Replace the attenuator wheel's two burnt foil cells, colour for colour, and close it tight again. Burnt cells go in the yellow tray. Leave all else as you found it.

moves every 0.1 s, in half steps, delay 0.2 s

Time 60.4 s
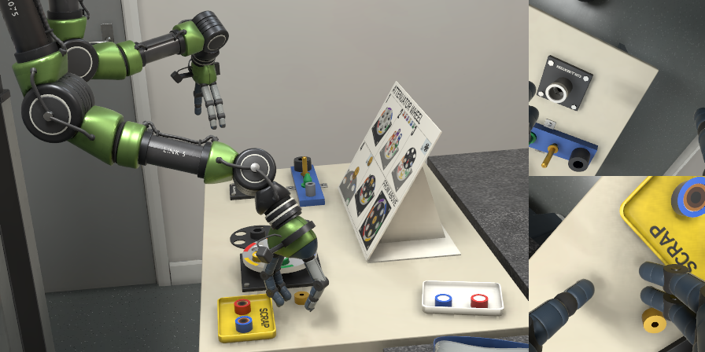C520 R501677570500600500418500558037t500472645i512527646m488527646e407588585 L453643754500600500459500591126t500575645i512426647m488426647e386589692

hold
B505501500
B514502500
B525503500
B535504500
B544506501
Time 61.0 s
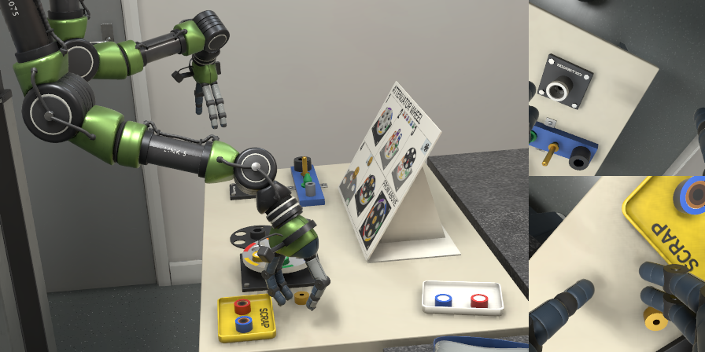C520 R502677570500600500418500558037t500472645i512527646m488527646e409588585 L453643754500600500459500591126t500575645i512426647m488426647e389589692

B550507501
B555507501
B557507500
B558508500
B557508500
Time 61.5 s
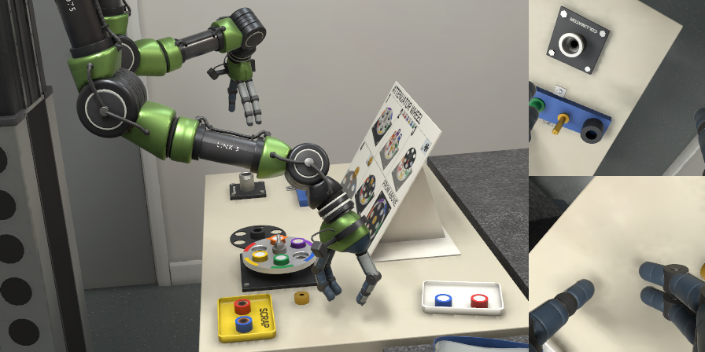C520 R526677573500600500418500558037t500472645i512527646m488527646e432588588 L478643756500600500459500591126t500575645i512426647m488426647e412589694

B555507501
B550506501
B543506501
B534505500
B525504500
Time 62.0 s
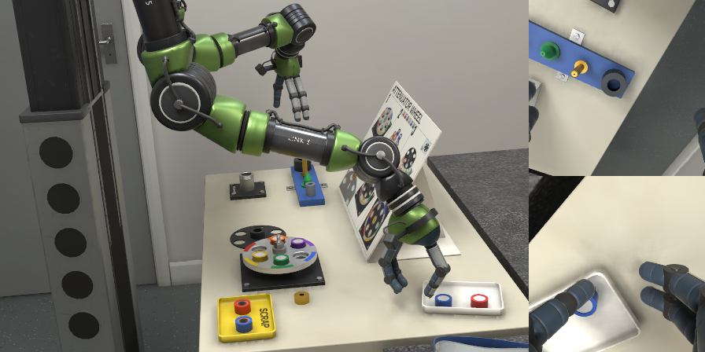C520 R556677576500600500418500557037t500472645i512527646m488527646e461588591 L507643759500600500459500591126t500575645i512426647m488426647e440589697

B515502500
hold
hold
hold
hold
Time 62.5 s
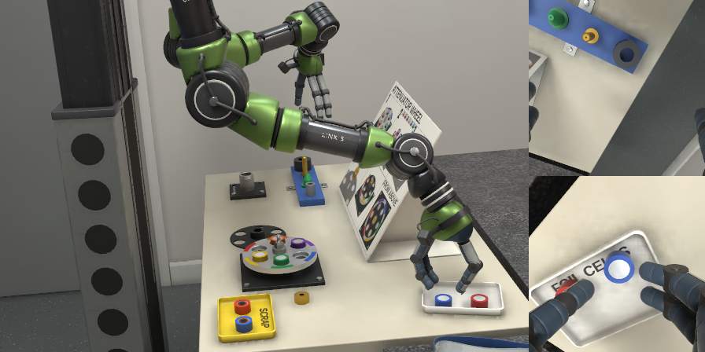C520 R567677578500600500418500557037t500472645i512527646m488527646e472588592 L518643761500600500459500591126t500575645i512426647m488426647e452589698

hold
hold
hold
hold
hold
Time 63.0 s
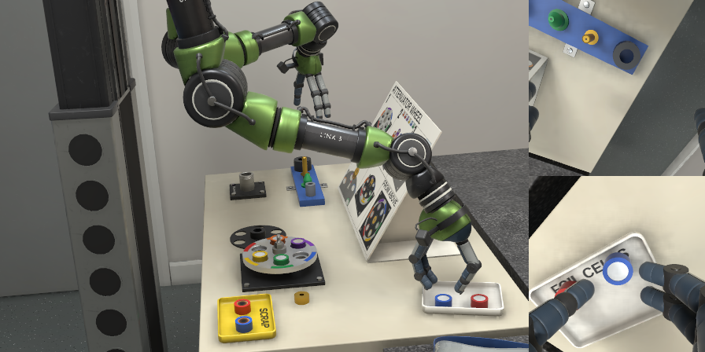C520 R567677577500600500418500557037t500472645i512527646m488527646e473588592 L518643761500600500459500591126t500575645i512426647m488426647e452589699

hold
hold
hold
hold
R497492497
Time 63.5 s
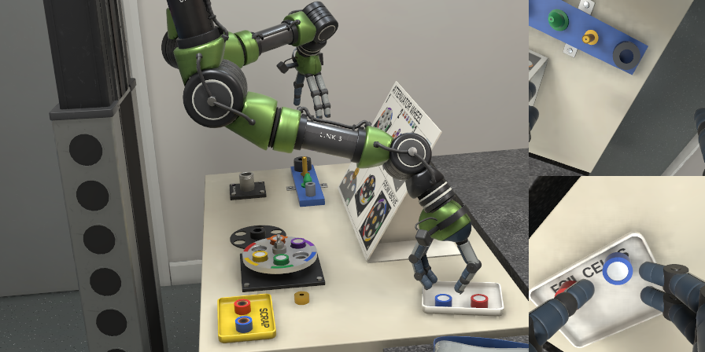C520 R567677577500600500418500557037t500472645i512527646m488527646e472588592 L518643761500600500459500591126t500575645i512426647m488426647e452589699

R493486495
R491482494500502500500
R493484495
hold
hold
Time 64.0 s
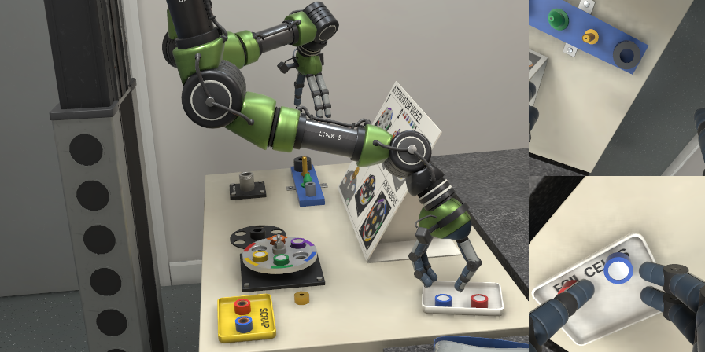C520 R567676577500600500418500557037t500472645i512527646m488527646e471589592 L518643761500600500459500591126t500575645i512426647m488426647e452589699

R498498499
hold
hold
hold
R499500502
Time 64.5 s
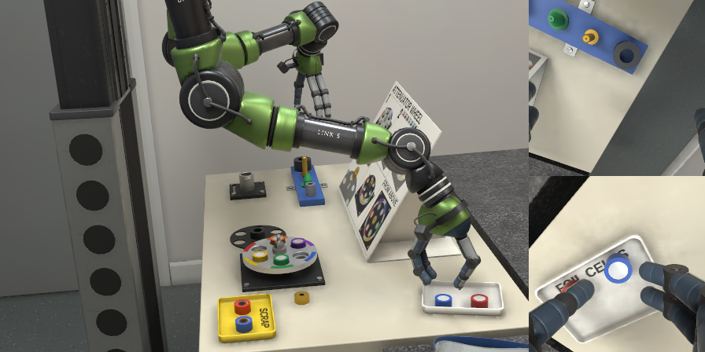C520 R566674576500600500419500558037t500472645i512527646m488527646e471589592 L518643761500600500459500591126t500575645i512426647m488426647e452589699

R503504503
R507510503
R507516503
R506524502
R501530503
R500532500
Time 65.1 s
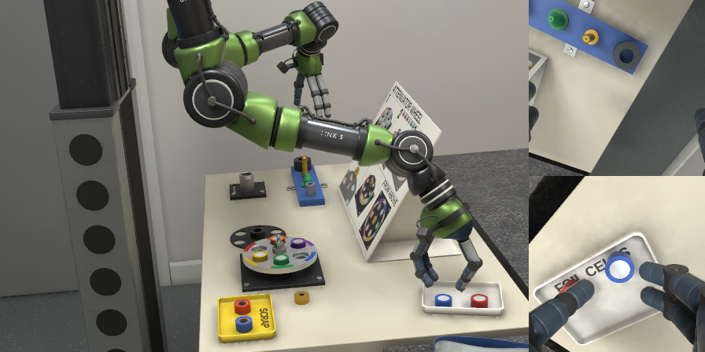C520 R567676577500600500419500558037t500472645i512527646m488527646e472588592 L518643761500600500459500591126t500575645i512426647m488426647e452589699

R498530499t500503500i500496500m500497500
R498524499t500510500i500490500m500490500
R498516499t500502500i500498500m500498500
Rt500501500i500498500m500499500
Rm500496500
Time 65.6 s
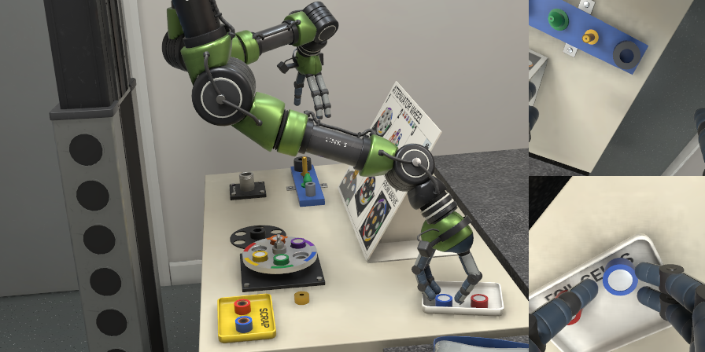C520 R567682577500600500419500558031t500475645i512523646m488524646e476588592 L518643761500600500459500591126t500575645i512426647m488426647e452589699

R498500499t500499500i500500501m500496500
Ri500501500m500496500
R498500499500498500500t500501500i500499500m500499500
Rt500506499i500494498m500497499
Rt500504501i500495500m500498501
Rt500503500i500496500m500498500
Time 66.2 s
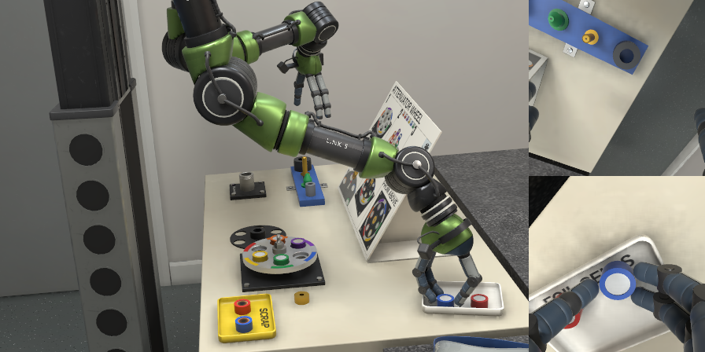C520 R567683577500600500418500558027t500476645i512522647m488519646e477587592 L518643761500600500459500591126t500575645i512426647m488426647e452589699

Rt500502499i500498499
Rt500507497i500494498m500494498
Rt500511496i500491497m500491497
Ri500491497m500492497
Rt500511497i500490497m500491497
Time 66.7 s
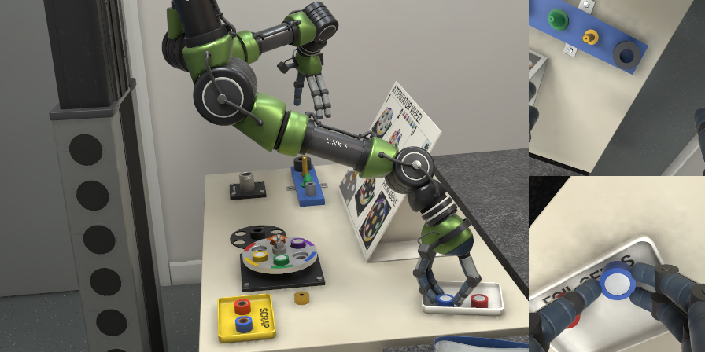C520 R567683577500600500418500557022t500479645i512520646m488517646e477587592 L518643761500600500459500591126t500575645i512426647m488426647e452589699

R499492502
R499478502
R497456503t500511496i500489497
R492430503500502500500
R478420513500508500500
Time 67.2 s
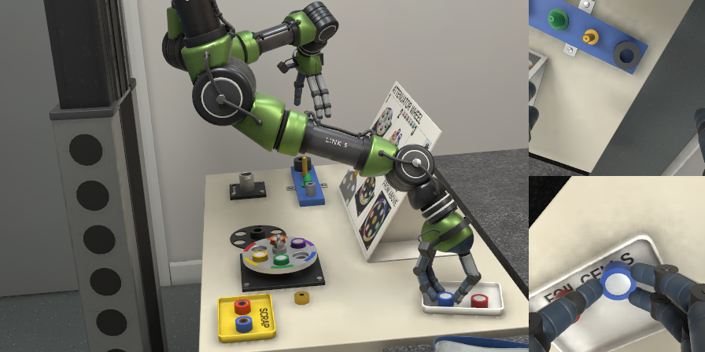C520 R568682577500600500418500557021t500480645i512519646m488516646e476588592 L518643761500600500459500591126t500575645i512426647m488426647e452589699

R455430527500516500500
R423452547500524500500
R396474566500534500500
R376490580500540500500
R365496586500544500500
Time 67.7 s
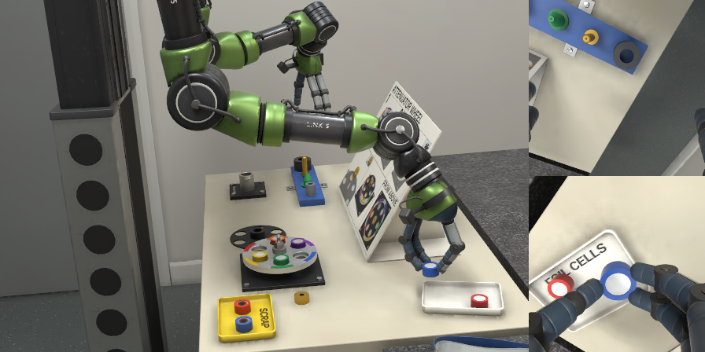C520 R560668582500600500424500565020t500480644i512519647m488516646e465589593 L518643761500600500459500591126t500575645i512426647m488426647e452589699

R362500587502546501500
R360500586502546501500
R362502587502546501500
R362502587501546503500
R367502585501544503500
